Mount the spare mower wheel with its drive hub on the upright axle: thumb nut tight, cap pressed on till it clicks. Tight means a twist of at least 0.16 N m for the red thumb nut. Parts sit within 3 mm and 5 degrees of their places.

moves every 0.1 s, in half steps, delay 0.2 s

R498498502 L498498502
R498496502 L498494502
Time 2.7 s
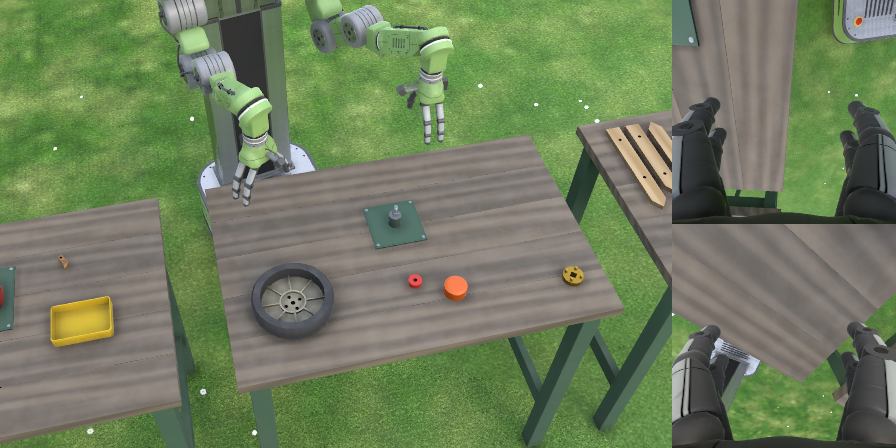C550 R448862584502600500436501423126t518426647i518574647m482574647r482426647e414828648 L554863641499600498473502596126t518574647i518426647m482426647r482574647e511828699

R498486502e502490496 L498486502e502488496
R498474502e500476496 L498474502e502476496
R498460504e500462496 L498460504e502464496
R498450504e500454496 L498450504e502454496
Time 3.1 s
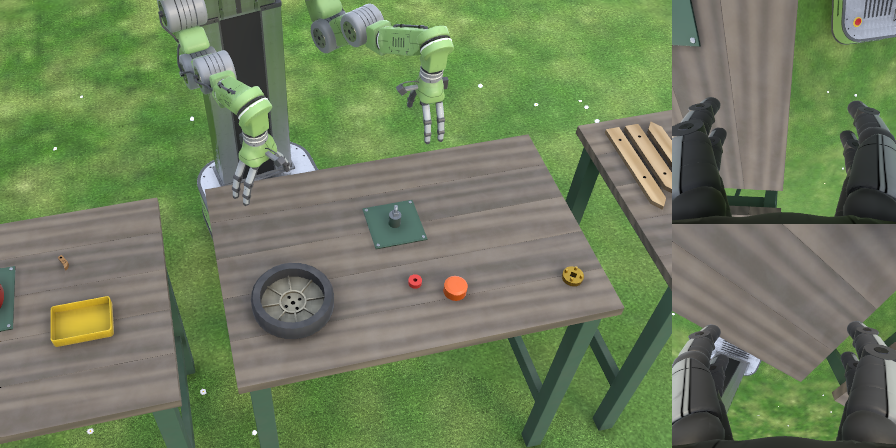C550 R448860584502600500436501423126t518426647i518574647m482574647r482426647e414825648 L554860641498600498473502596126t518574647i518426647m482426647r482574647e511826699

R498444504e502448496 L500444504e502448496
R498446502e502448496 L500444502e502448496
R498448502e502452496 L498448502e502452496
R498452502e502454496 L498452502e502454496
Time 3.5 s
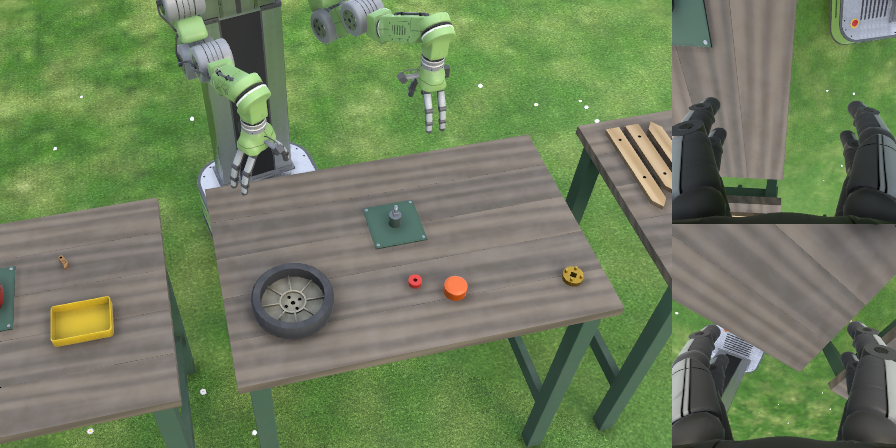C550 R448849584502600500436501423126t518426647i518574647m482574647r482426647e414815648 L554849641499600498473502596126t518574647i518426647m482426647r482574647e511815699

R498454502e502456496 L498454502e502456496
R498454502e502456496 L498454502e502456496
R498454502e502456496 L498454502e502456496
R498454502e502456496 L498454502e502456496
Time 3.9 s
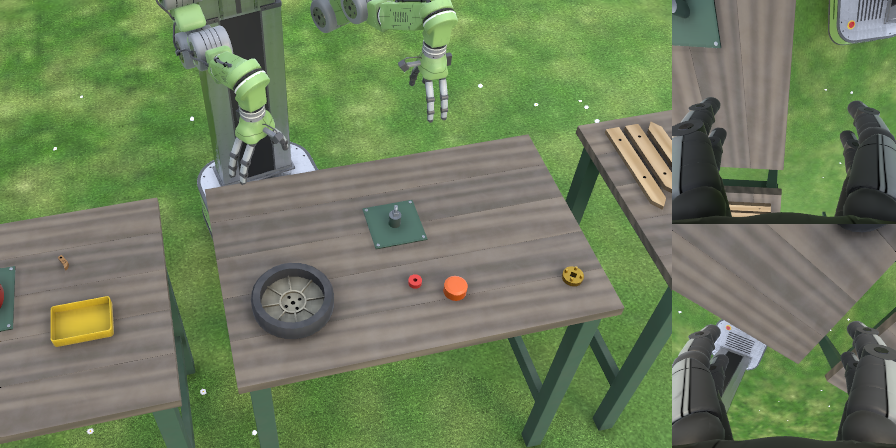C550 R448840584502600500436501423126t518426647i518574647m482574647r482426647e414805648 L554840641499600498473502596126t518574647i518426647m482426647r482574647e511806699

R498456504e502460496 L498456502e502458496
R498458504e502460496 L498456504e502460496
R498458502e502460496 L498456504e502460496
R498456502e502460496 L498456502e502460496
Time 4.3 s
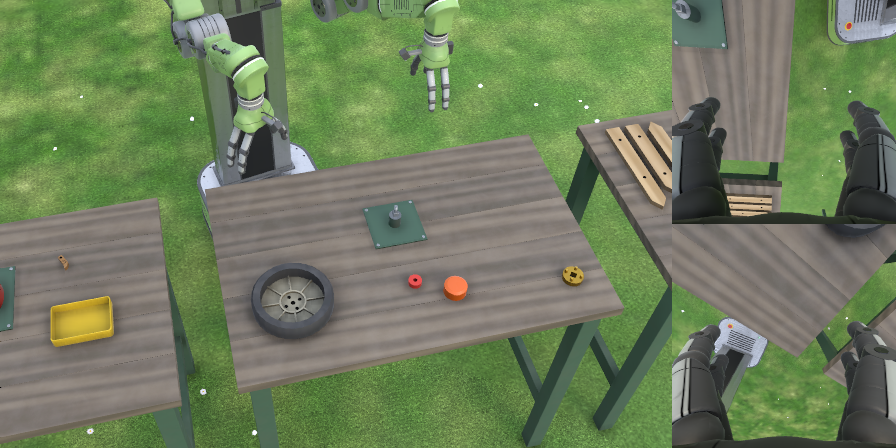C550 R448831584502600500436501423126t518426647i518574647m482574647r482426647e414797648 L554831641498600498473502596126t518574647i518426647m482426647r482574647e511797699

R498458502e502460496 L498458502e502460496
R498460504e502462496 L498460502e502462496
R498464504e502466496 L498464502e500466498
R498474502e500476498 L498474502e500476498
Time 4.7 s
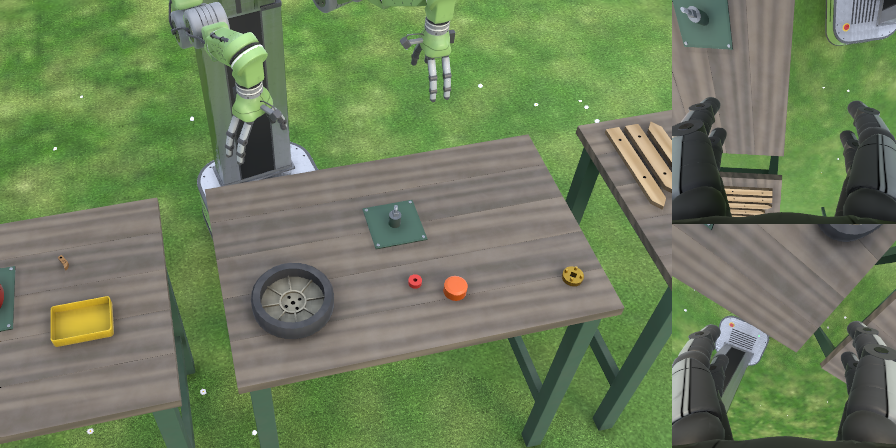C550 R448823584502600500436501423126t518426647i518574647m482574647r482426647e414788648 L554823641499600498473502596126t518574647i518426647m482426647r482574647e511788699

Re500488496 Le500488498
hold
hold
hold
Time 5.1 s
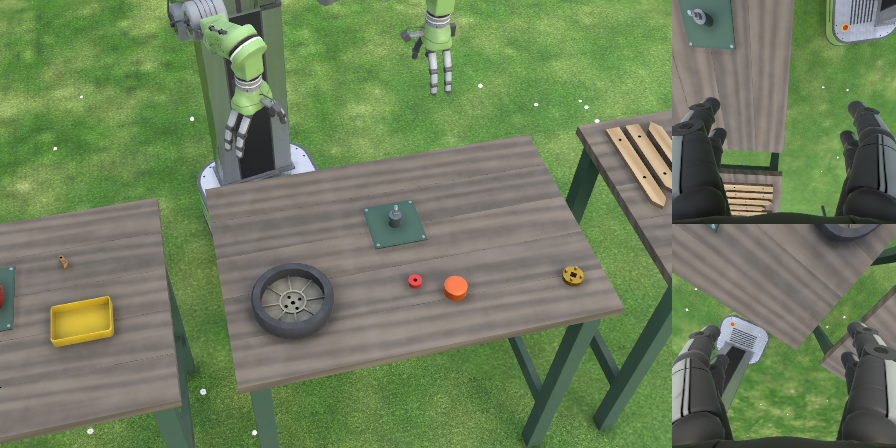C550 R448820584502600500436501423126t518426647i518574647m482574647r482426647e414785648 L554820641499600498473502596126t518574647i518426647m482426647r482574647e511785700

hold
hold
B503502499
R498498504 B508506498
B515510496
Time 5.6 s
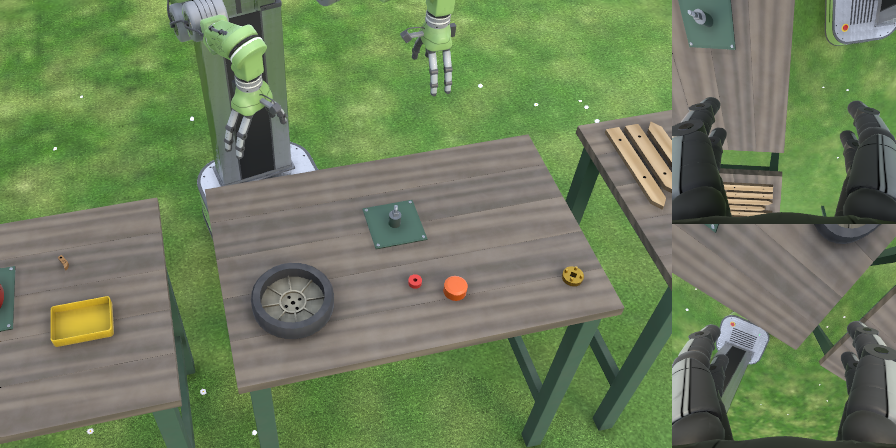C550 R448820584502600500436501423126t518426647i518574647m482574647r482426647e414785648 L554820641499600498473502596126t518574647i518426647m482426647r482574647e511785699

B521515495
B527519494
B532523492
B537526491
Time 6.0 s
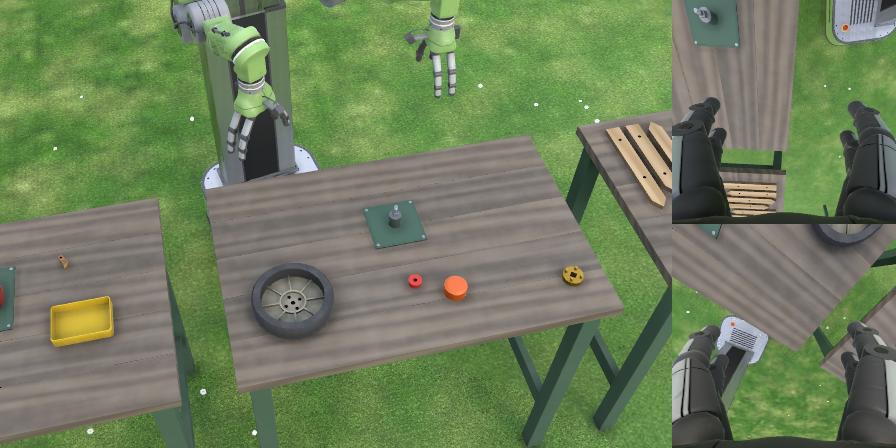C550 R452820580502600500435502424126t518426647i518574647m482574647r482426647e421785643 L559819636499600498474502597126t518574647i518426647m482426647r482574647e519785693

B541529490
B545531489
B549533487
B552535487
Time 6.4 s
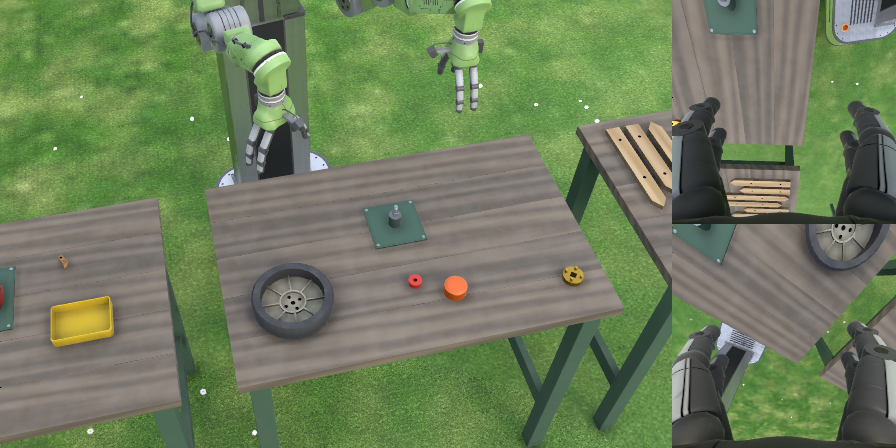C550 R464820569502600500434501425126t518426647i518574647m482574647r482426647e435785633 L573820622499600498477502597126t518574647i518426647m482426647r482574647e534785680

B554537487
B555538486
B556539486
B556539486
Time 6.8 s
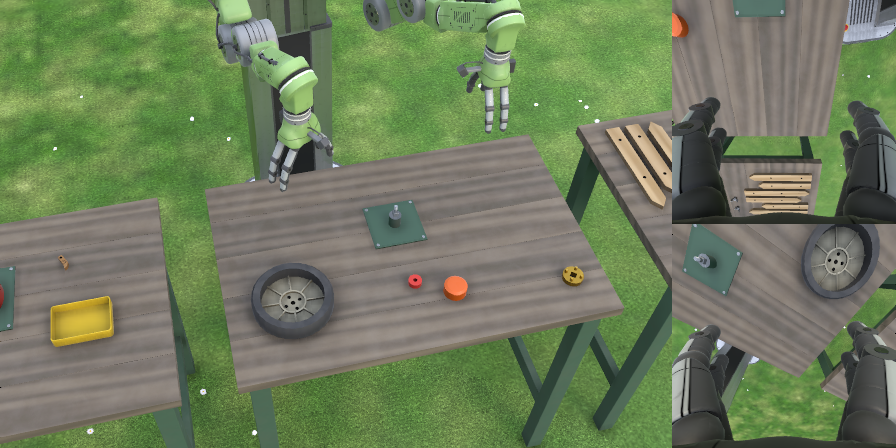C550 R480820554502600500431501428126t518426647i518574647m482574647r482426647e454785619 L591820603498600498480502598126t518574647i518426647m482426647r482574647e554785662

B555539487
L498498504 B553537486
B551535487
B548533488
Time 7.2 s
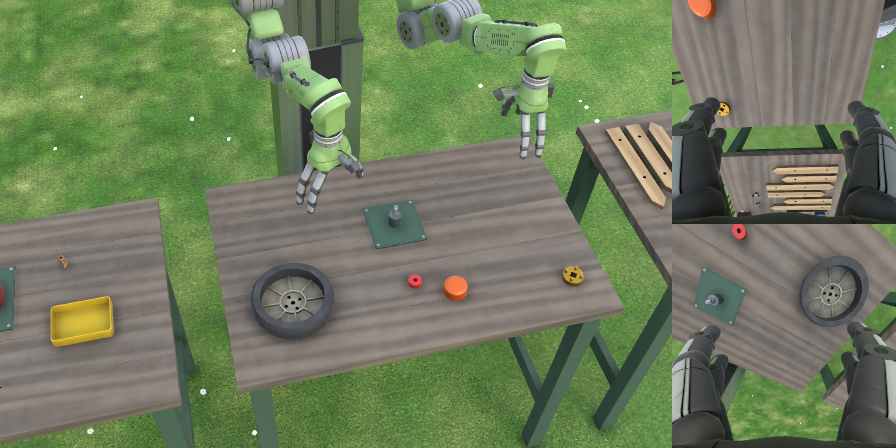C550 R496820537502600500428501431126t518426647i518574647m482574647r482426647e472785603 L609820582498600498484502599126t518574647i518426647m482426647r482574647e575785643

B545531489
B541529490
B537526491
B531522492
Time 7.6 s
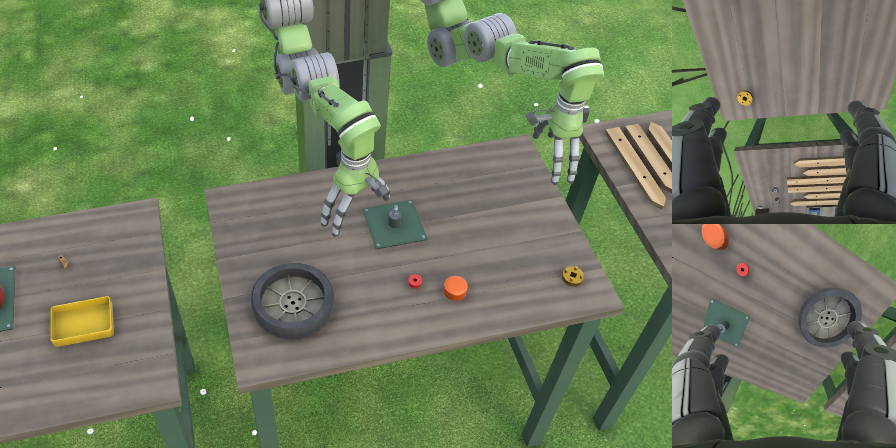C550 R509820522502600500426501433126t518426647i518574647m482574647r482426647e487785590 L624820563498600498488502599126t518574647i518426647m482426647r482574647e590785626

B525518493
B519513495
B514509497
B508505498
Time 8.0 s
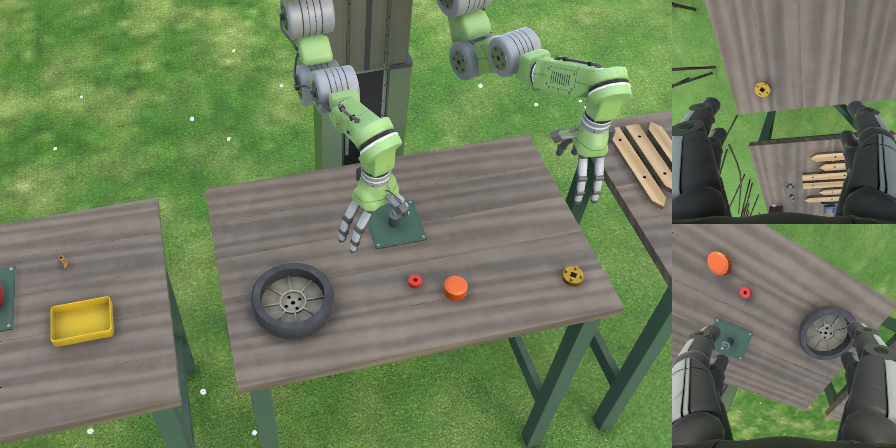C550 R518820513502600500424501435126t518426647i518574647m482574647r482426647e496785582 L633820551498600498490501599126t518574647i518426647m482426647r482574647e600785616

hold
hold
hold
hold
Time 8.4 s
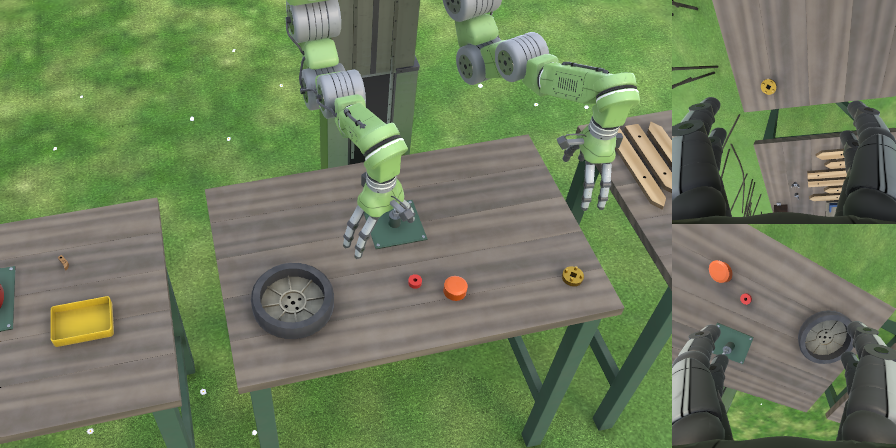C550 R519820511502600500424501435126t518426647i518574647m482574647r482426647e497785581 L634820549498600498490502600126t518574647i518426647m482426647r482574647e601785614

hold
hold
R479504504498484504500 L500504500500516496500t500494500i500506500m500506500r500494500
R457508509495466507500 L500510500499536492500t500489500i500511500m500511500r500489500
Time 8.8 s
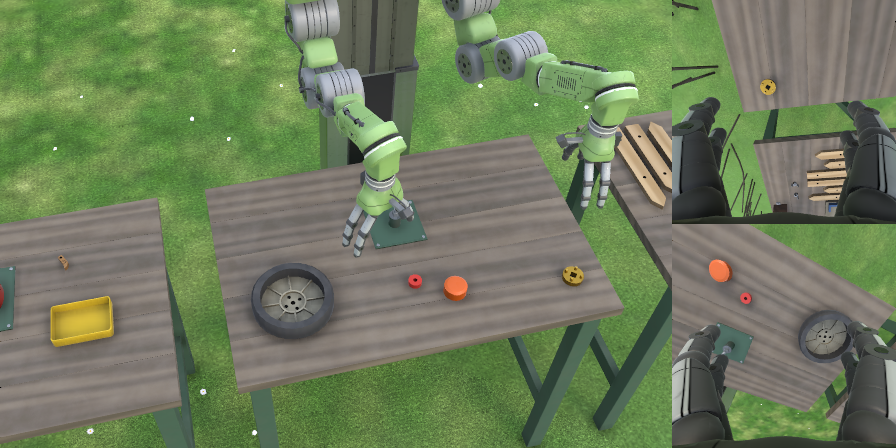C550 R519820511502600500424501435126t518426647i518574647m482574647r482426647e497785580 L634820549498600498490502600126t518574647i518426647m482426647r482574647e601785614

R436514517493450511500 L500516498499554488500t500489500i500512500m500512500r500488500
R423518517492440513500 L500518498500562484500t500491500i500511500m500511500r500489500
R418520517492434515500 L498520496500568484500t500494500i500511500m500511500r500489500
R416522516492432517500 L501522494498570484500t500495500i500511500m500511500r500489500
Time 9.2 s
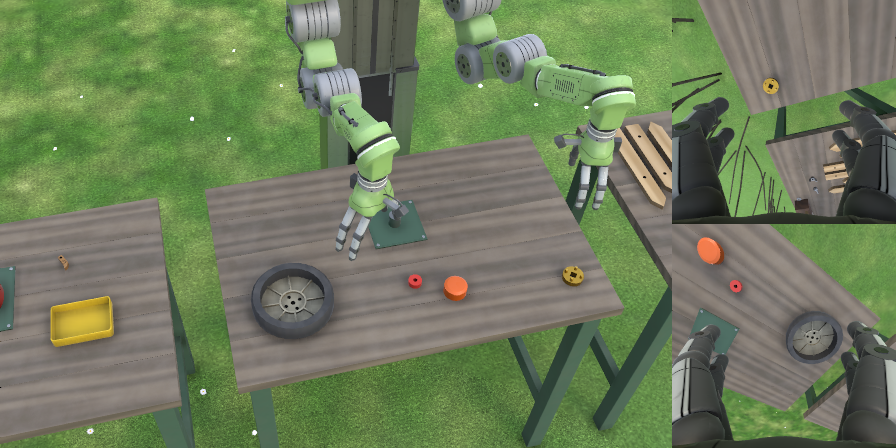C550 R510822512497600496443495418126t518426647i518574647m482574647r482426647e493788586 L635823548504600498518501598108t518562647i518438647m482438647r482562647e600788614

R418520517490432517500 L503524494498570484500t500495500i500511500m500511500r500489500
R418522517490432517500 L505524495500570482500t500493500i500511500m500511500r500489500
R418520517492432517500 L504522496500570482500t500492500i500511500m500511500r500489500
R418522517492432517500 L502522496500570484500t500491500i500505500m500505500r500495500
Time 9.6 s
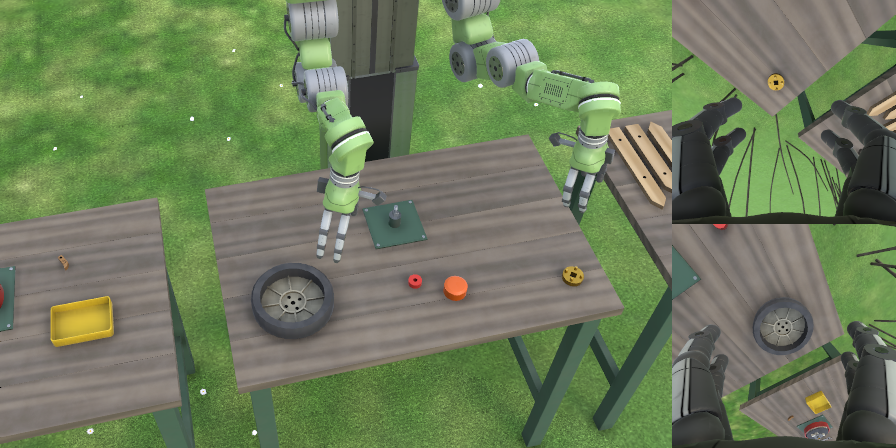C550 R493826514490598485489484402126t518426647i518574647m482574647r482426647e486797595 L636827546513599493562497578087t518555647i518452647m482452647r482548647e597794617

R416522516492432517500 L502524496500570484500t500491500i500505500m500505500r500495500
R416522516492434517500e482534518 L505522495498570484500t500491500e500566504
R416520516492434517500 L505522495498570484500t500501500i500504500m500504500r500496500e502572504
R418522515492432517500 L506526497500570484500t500492499i500517497m500517497r500483497
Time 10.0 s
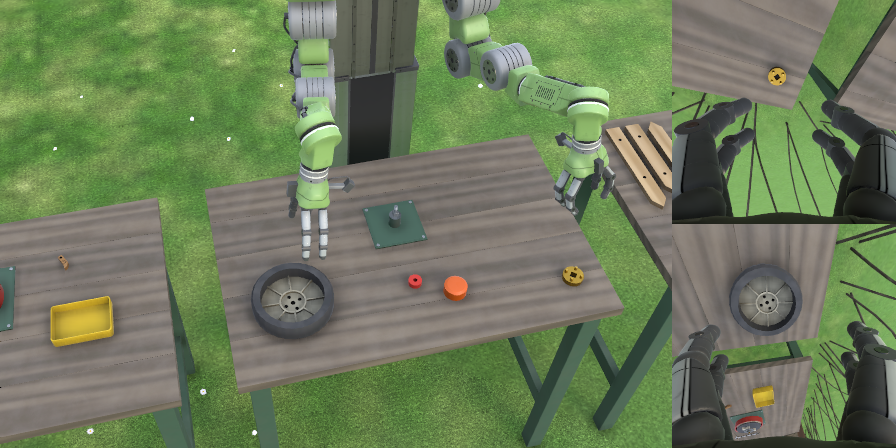C550 R476831517489596474537479410126t518426647i518574647m482574647r482426647e480808602 L637832545519597485591488539067t518543647i518460647m482460647r482540647e595801620

R418524515496434520500 L506524497500570484500t500499500i500501500m500501500r500499500
R418518515499434522500e484506512 L505520495498570484500t500490499i500508499m500508499r500492499e500534516
R418520517505436527500 L504524496498570484500t500499500i500493501m500493501r500507501e502536514
R418520515509438529500 L506524497500570482500t500501500
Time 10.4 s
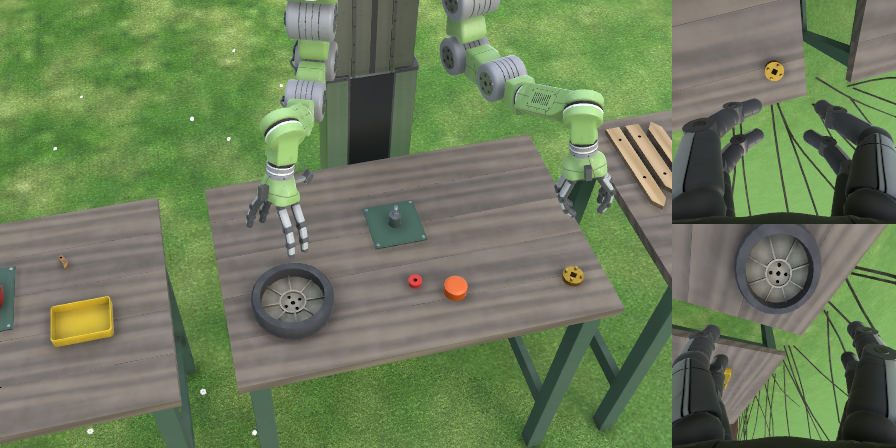C550 R459835519492593465576483438126t518426647i518574647m482574647r482426647e474815608 L638837543520595475597477491054t518538647i518468646m482468646r482532646e595810623

R420520515512440532500 L507524495504568480500t500503500
R420518513512438534500 L505522493509568477500i500497500m500497500r500503500
R420520513512438534500 L505522493511566475500
R418520515510440533500 L505522495511566475500
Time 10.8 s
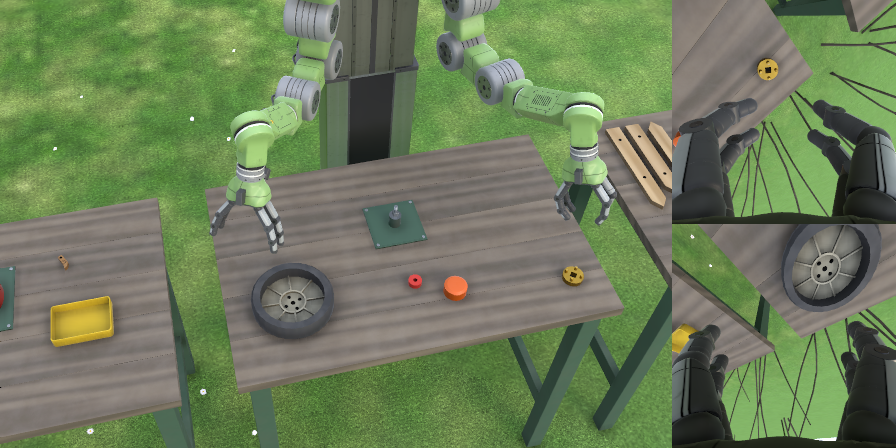C550 R442839521488593467597504477126t518426647i518574647m482574647r482426647e470814609 L639842541518593467577466446058t518538646i518464647m482464647r482536647e595814625

R420520515510440533500 L505522495511566475500
R420520517510440533500 L506522497511566473500
R420520515512438534500 L506524497511566473500
R420520515512438534500 L507524495513566473500
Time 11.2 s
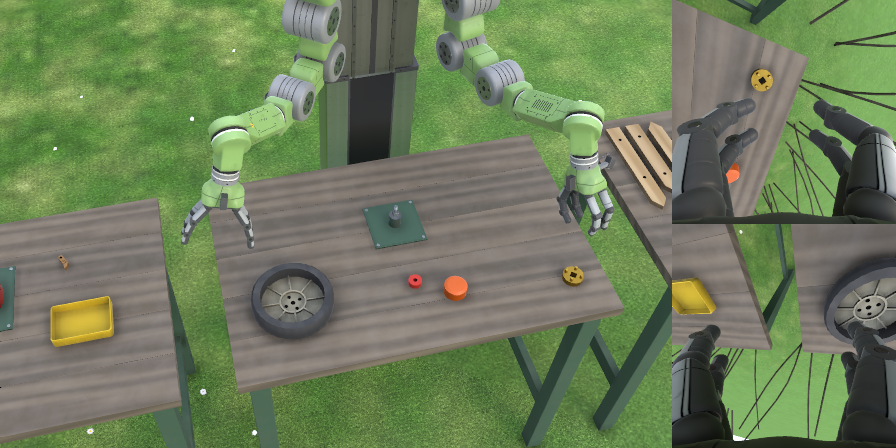C550 R425844524481592467594527521126t518426647i518574647m482574647r482426647e466815610 L640847539518592467537462415059t518538646i518463647m482463647r482537647e595815625

R420518515510440533500 L505524495513566475500
R422518515510442531500 L505522493511566475500
R432516514509450527500 L507522495511566475500e500496502
R448512512507460523500 L507522495511568473500
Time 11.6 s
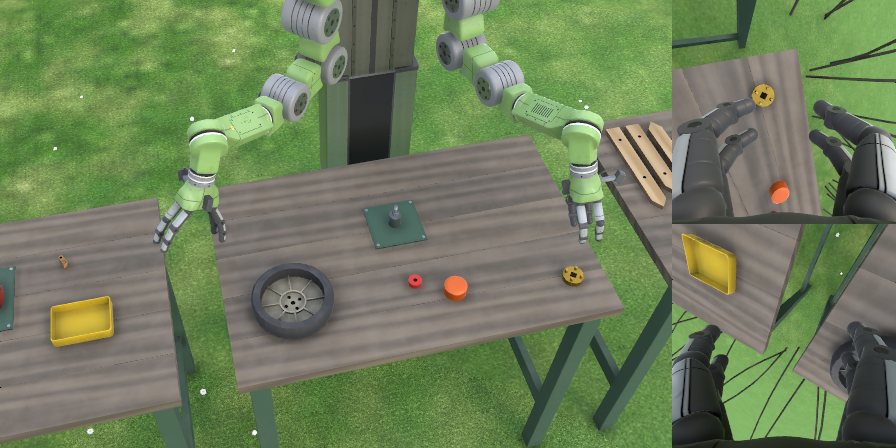C550 R408848526475590465568542559126t518426647i518574647m482574647r482426647e462816611 L642852538519592466488468406059t518538646i518463647m482463647r482537647e595816625

R471508507503476512500 L507522495511566473500
L506526497513566475500
R500496502500500502500 L507522495513566475500
L507522495511564475500
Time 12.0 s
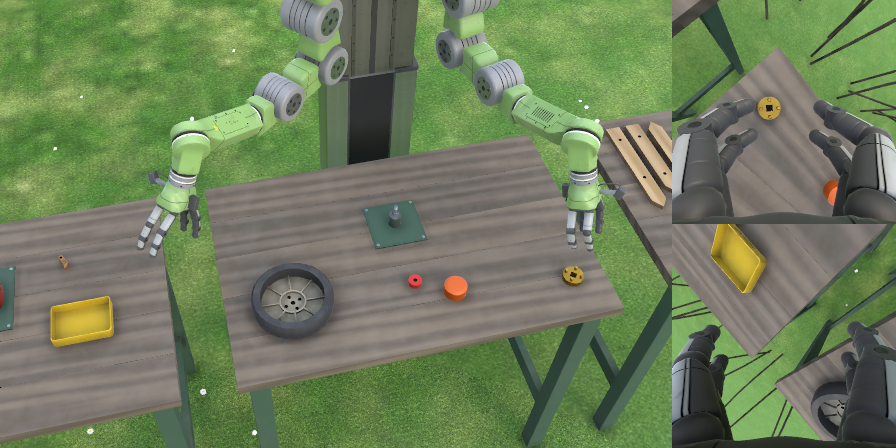C550 R399851527473588462546547575126t518426647i518574647m482574647r482426647e460816611 L643857536520592465441483421059t518538646i518463647m482463647r482537647e595815625

L507518495509556477500
L504514496506544483500
L502506500503526490500
hold
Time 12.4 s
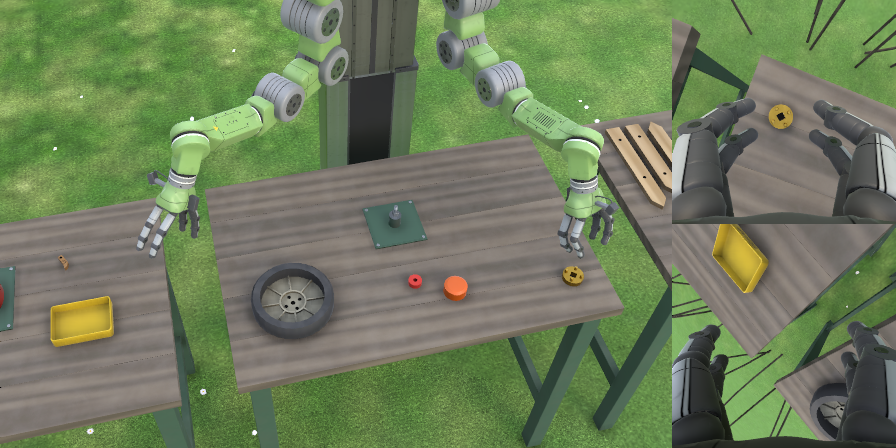C550 R399851527472588462546547575126t518426647i518574647m482574647r482426647e460816611 L644861535520591464413500451059t518538646i518463647m482463647r482537647e596816625

hold
hold
hold
hold
R502498504
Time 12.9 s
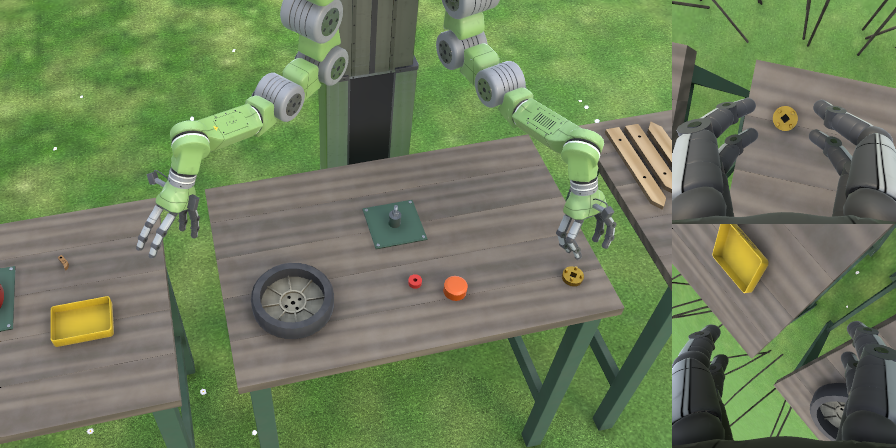C550 R399851527472588462546547575126t518426647i518574647m482574647r482426647e460816611 L644862535520591464409503458059t518538646i518463647m482463647r482537647e596816625

L500498504
hold
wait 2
L502520502508500503500
L502544502515500508500
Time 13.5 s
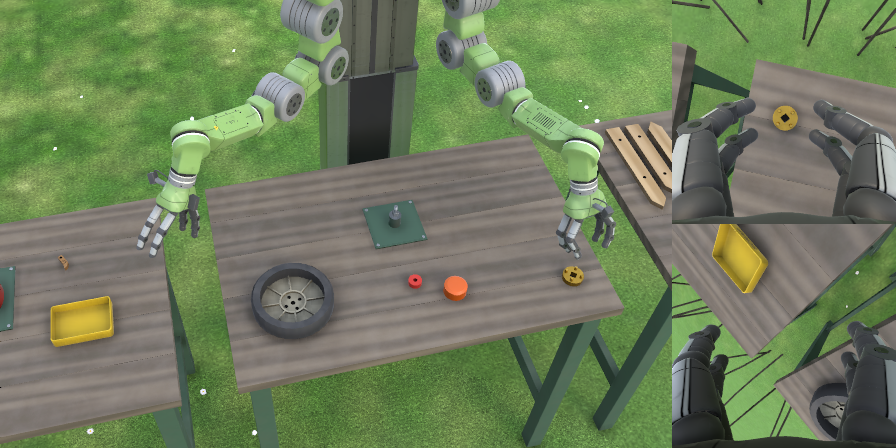C550 R399850527472588462546547575126t518426647i518574647m482574647r482426647e460816612 L644862535520591464409503458059t518538646i518463647m482463647r482537647e596816625

L500568502521500512500
R502498502 L500578500523500513500
L500574502523500511500
L500556502519500508500
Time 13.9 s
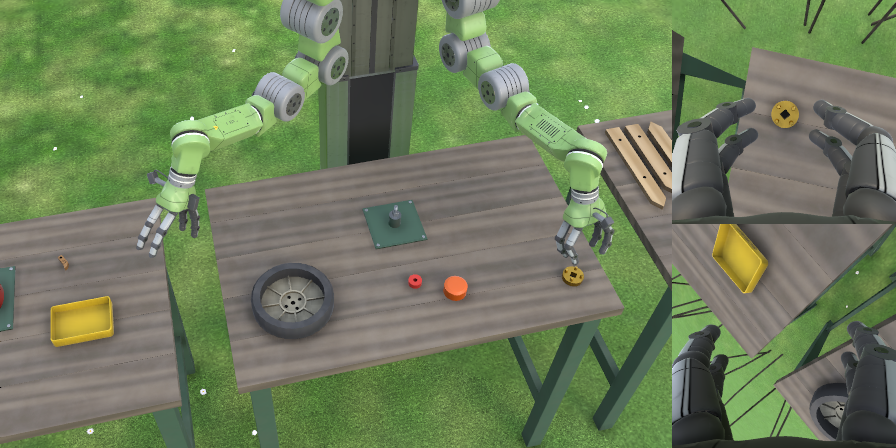C550 R399851527472588462546547575126t518426647i518574647m482574647r482426647e460816612 L644872535514596474409502458059t518538646i518463647m482463647r482537647e599815618

Re500498498 L500530504509500505500e513508477
L500510504
L500500504
hold
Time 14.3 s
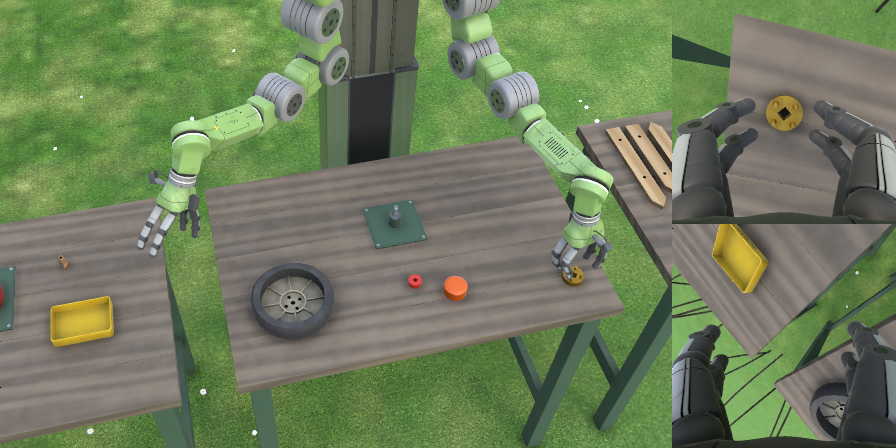C550 R399851527472588462546547575126t518426647i518574647m482574647r482426647e460816612 L644882535509598485409501459059t518538646i518463647m482463647r482537647e602816613

R500498502 L500498502500500500500
L502504502507500505500
L502510500515500508500
L502514500519500510500
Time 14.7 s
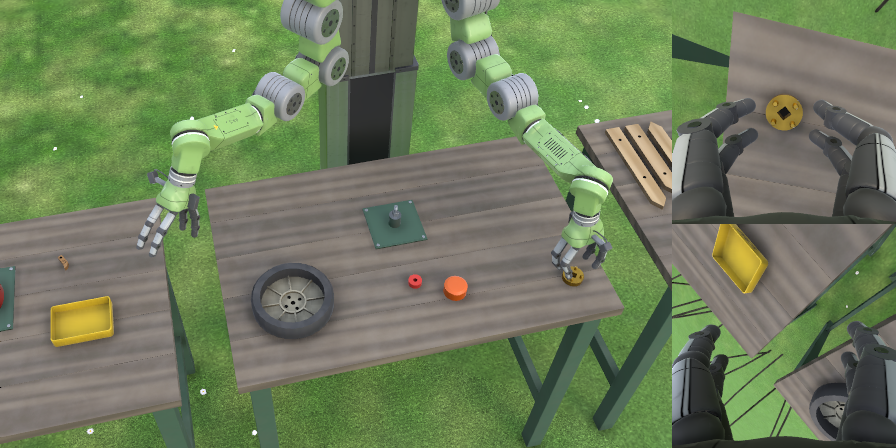C550 R399850528472588462546547575126t518426647i518574647m482574647r482426647e460816612 L643882535508598485409501459059t518538646i518463647m482463647r482537647e603815612

L500516500521500511500
L500522502515500508500
L500528502507500505500
L499538506
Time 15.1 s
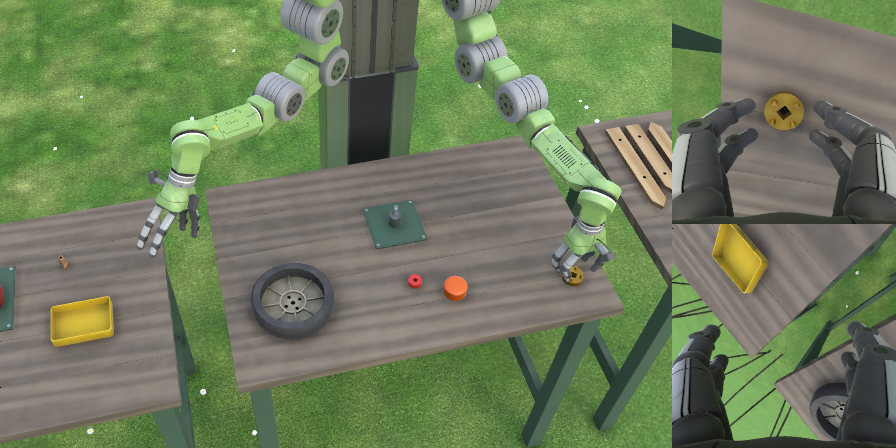C550 R399850527472588462546547575126t518426647i518574647m482574647r482426647e460816612 L644886535501600498409500459059t518538646i518463647m482463647r482537647e607809603

L500536504
L500524504
hold
hold
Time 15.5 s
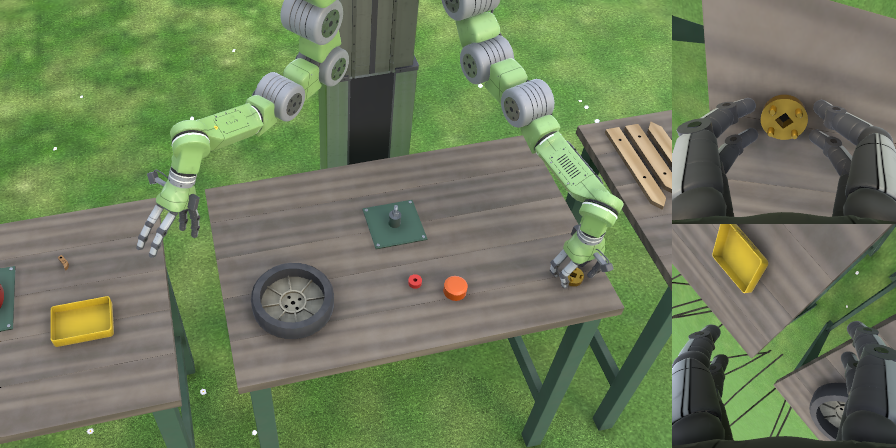C550 R399850528472588462546547575126t518426647i518574647m482574647r482426647e460816612 L644893536500600500409500459059t518538646i518463646m482463647r482537647e608811602

Lt500497500i500503500m500503500r500497500
Lt500495500i500505500m500505500r500495500
Lt500495500
Lt500495500i500505500m500505500r500495500
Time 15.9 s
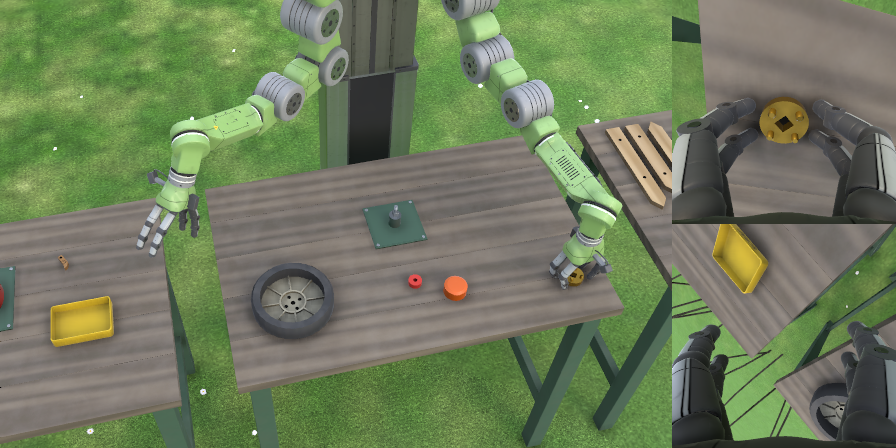C550 R399850527472588462546547575126t518426647i518574647m482574647r482426647e460816612 L644893535500600500409500459055t518535646i518464646m482464646r482536646e608811601

Lt500495500i500505500m500505500r500495500
Lt500495500i500505500m500505500r500495500
Lt500495500i500505500m500505500r500495500
Lt500495500i500505500m500505500r500495500
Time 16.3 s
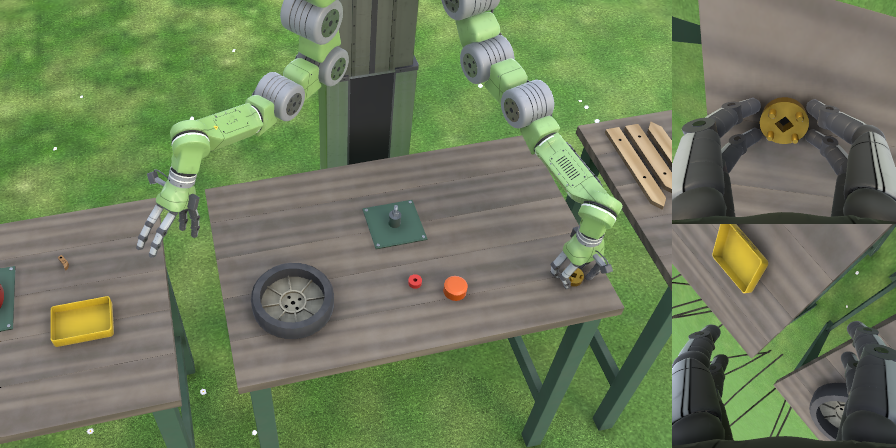C550 R399850527472588462546547575126t518426647i518574647m482574647r482426647e460816612 L644893535500600500409500459044t518529647i518469646m482468647r482532646e608811601

Lt500495500i500505500m500505500r500495500
Lt500498500i500505500m500505500r500495500
Lt500501500i500500501m500499500r500495500
Lt500498500i500502500m500502500r500499500
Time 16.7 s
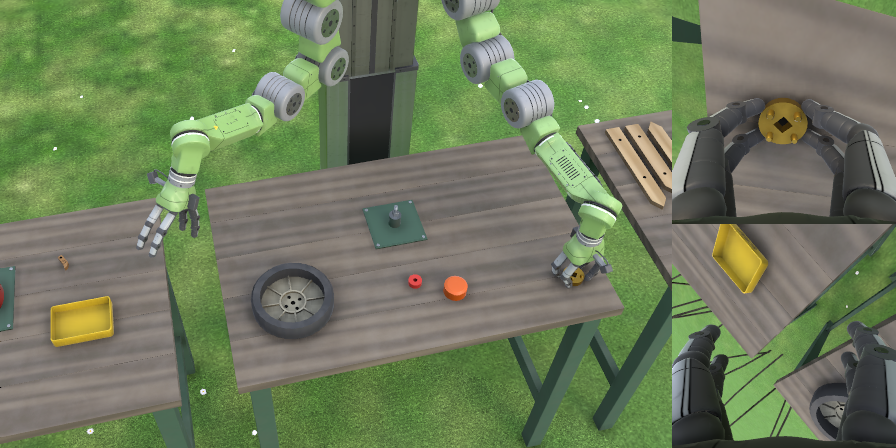C550 R399850527472588462546547575126t518426647i518574647m482574647r482426647e460816612 L644893535500600500409500459036t518525647i518473647m482471647r482527647e608811601

Lt500488497i500514496m500515496r500486496
Lt500480493i500528490m500528490r500474490
Lt500476490i500535485m500536485r500466485
hold
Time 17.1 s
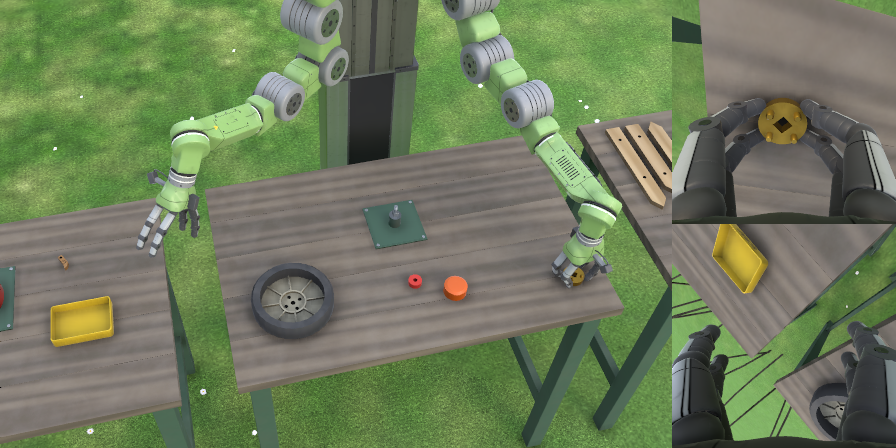C550 R399850527472588462546547575126t518426647i518574647m482574647r482426647e460816612 L644893535500600500409500459032t519523646i518474646m482473646r482525646e608811602

Lm500534486
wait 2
L483480510500504500500e486518514
L464456516500510500500e470532531
L445430524500516500500
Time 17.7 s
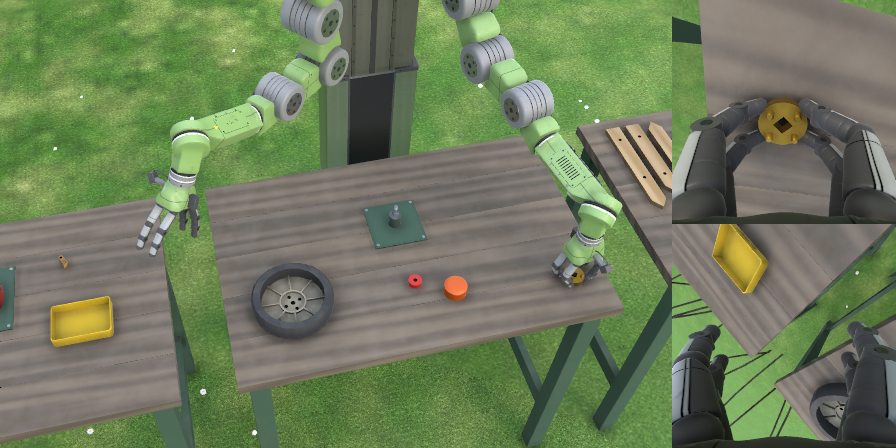C550 R399850527472588462546547575126t518426647i518574647m482574647r482426647e460815612 L644893536500600500409500459031t519522646i518475646m482474646r482524646e607812603

L434416529500518500500
L422414533500520500500
L413424534502522502500
L405444537502524502500
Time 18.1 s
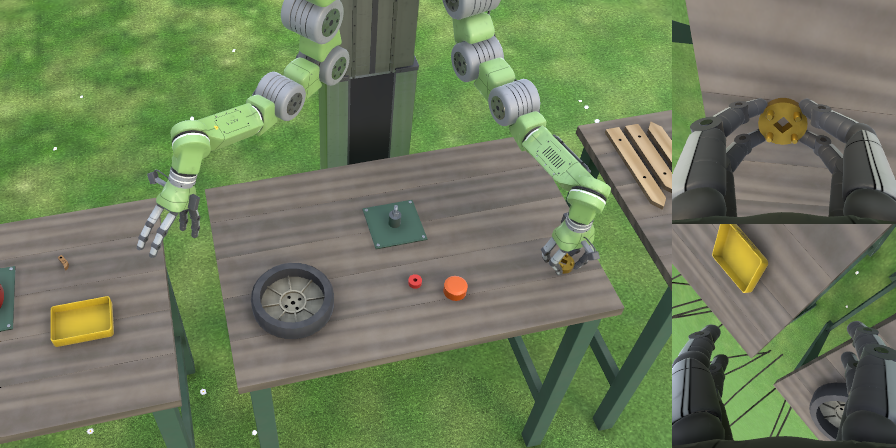C550 R399850527472588462546547575126t518426647i518574647m482574647r482426647e460815612 L632879540501600499405501469031t519522646i518475646m482474646r482524646e598815612

L399464540502526500500
L392482544502528500500
L390490546502528502500
Re500498498 L390494546502526502500e456524547
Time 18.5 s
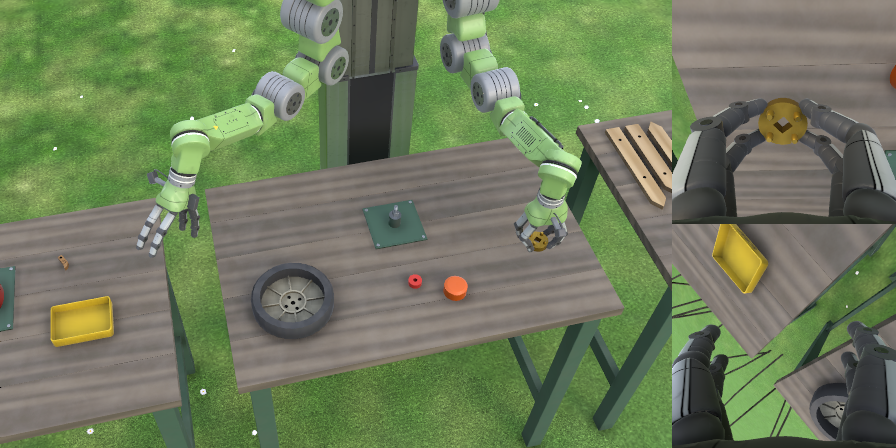C550 R399850527472588462546547575126t518426647i518574647m482574647r482426647e460815612 L613870547501600499401501486031t519522646i518475646m482474646r482524646e588815622

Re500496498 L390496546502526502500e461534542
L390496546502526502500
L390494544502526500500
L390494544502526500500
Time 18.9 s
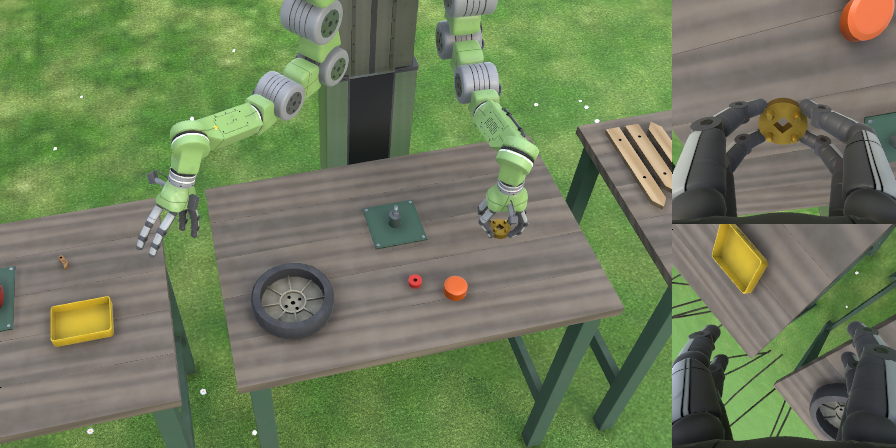C550 R399851528472588462546547575126t518426647i518574647m482574647r482426647e460815612 L590869555500600500400500504031t519522646i518475646m482474646r482524646e579820632

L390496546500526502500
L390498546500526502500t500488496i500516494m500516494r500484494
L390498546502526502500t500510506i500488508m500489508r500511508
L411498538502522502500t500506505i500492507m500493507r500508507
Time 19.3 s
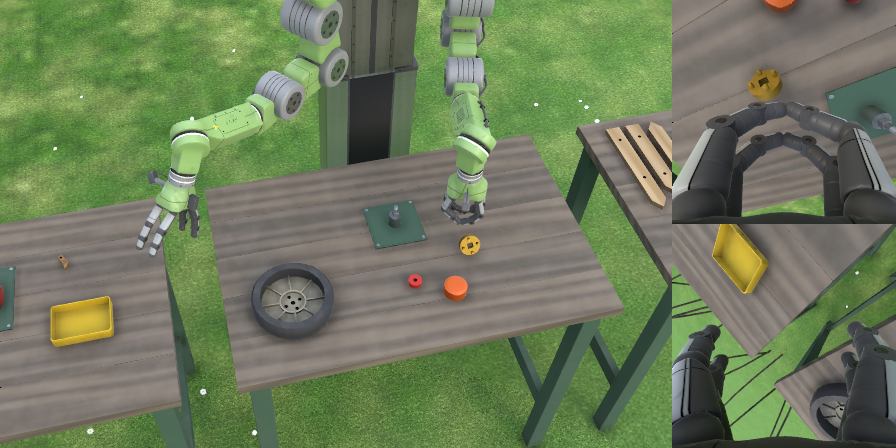C550 R399850527472588462546547575126t518426647i518574647m482574647r482426647e460815612 L568868563501600499403501522000t519507641i518496639m482494639r482505639e573821640

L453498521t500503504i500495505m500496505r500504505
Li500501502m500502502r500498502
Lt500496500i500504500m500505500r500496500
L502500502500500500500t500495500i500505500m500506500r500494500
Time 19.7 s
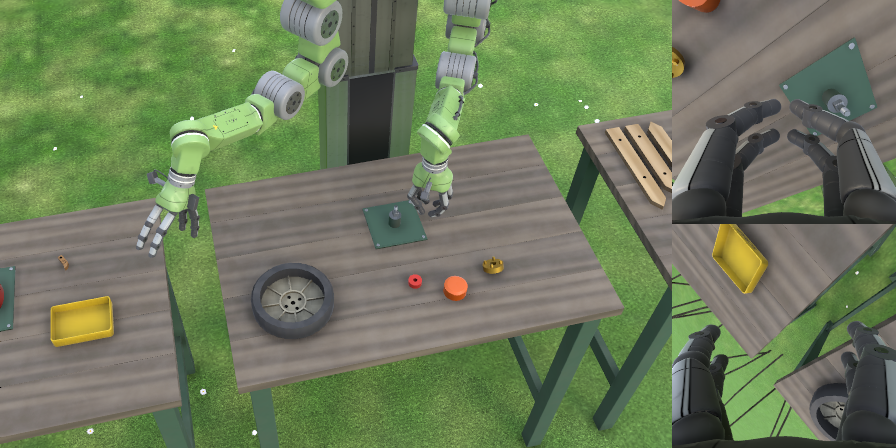C550 R399851527472588462546547575126t518426647i518574647m482574647r482426647e460815612 L553868569501600500406501534007t519512647i518489646m482488647r482512647e571822642

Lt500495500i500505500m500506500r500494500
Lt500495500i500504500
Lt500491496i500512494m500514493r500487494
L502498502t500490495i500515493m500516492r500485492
